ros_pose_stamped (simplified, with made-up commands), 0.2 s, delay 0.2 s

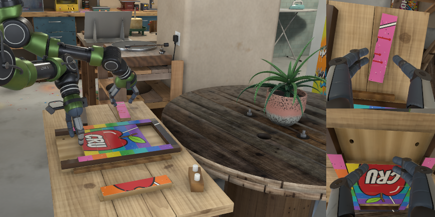R 290 -35 838, 8 2 -100, -13 99 1, 52, tips 0 -35 145, 12 34 147, -12 34 146. L 517 252 844, -4 39 -92, 100 2 -3, 53, tips 0 36 146, 12 -34 147, -12 -34 147. Base. Camera 172 -1131 1356, 34 87 -36, 94 -35 3
right_pose: {position: {x: 0.2896, y: -0.0346, z: 0.8384}, orientation: {x: -0.067, y: 0.997, z: 0.007, w: 0.040}}
right_gripper: {position: 0.0521}
right_thumb: {thumb_x: 0.0000, thumb_y: -0.0352, thumb_z: 0.1453}
right_index: {index_x: 0.0115, index_y: 0.0340, index_z: 0.1466}
right_middle: {middle_x: -0.0115, middle_y: 0.0340, middle_z: 0.1464}
left_pose: {position: {x: 0.5171, y: 0.2520, z: 0.8444}, orientation: {x: -0.688, y: -0.698, z: -0.128, w: 0.153}}
left_gripper: {position: 0.0526}
left_thumb: {thumb_x: 0.0000, thumb_y: 0.0358, thumb_z: 0.1455}
left_index: {index_x: 0.0115, index_y: -0.0340, index_z: 0.1469}
left_middle: {middle_x: -0.0115, middle_y: -0.0339, middle_z: 0.1468}
base: {forward: 0.0000, left: 0.0000, turn_left: 0.000}

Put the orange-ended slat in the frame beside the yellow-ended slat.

right_pose: {position: {x: 0.3313, y: -0.1312, z: 0.8499}, orientation: {x: -0.041, y: 0.997, z: 0.004, w: -0.061}}
right_gripper: {position: 0.0524}
right_thumb: {thumb_x: 0.0000, thumb_y: -0.0347, thumb_z: 0.1454}
right_index: {index_x: 0.0115, index_y: 0.0338, index_z: 0.1466}
right_middle: {middle_x: -0.0115, middle_y: 0.0345, middle_z: 0.1464}
left_pose: {position: {x: 0.5173, y: 0.2519, z: 0.8443}, orientation: {x: -0.688, y: -0.698, z: -0.128, w: 0.153}}
left_gripper: {position: 0.0523}
left_thumb: {thumb_x: 0.0000, thumb_y: 0.0356, thumb_z: 0.1455}
left_index: {index_x: 0.0115, index_y: -0.0335, index_z: 0.1470}
left_middle: {middle_x: -0.0115, middle_y: -0.0341, middle_z: 0.1469}
base: {forward: 0.0001, left: 0.0000, turn_left: 0.000}
